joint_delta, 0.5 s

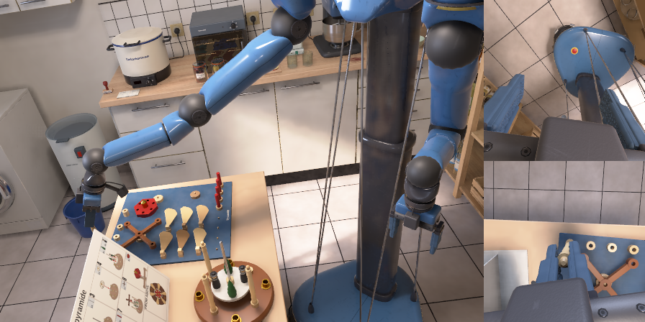R joints 30 55 29 -2 -60 4, 701 -583 202, 34 -23 -91, -55 -83 0, 13. L joints 8 -34 143 0 -108 -8, 220 235 175, 0 0 -100, 0 -100 0, 94. Torso joints 829. Base. Camera 1005 470 1008, -56 -60 -57, -65 75 -14

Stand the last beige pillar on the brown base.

R490402742502356495487 L501500501500500499500 B500500500
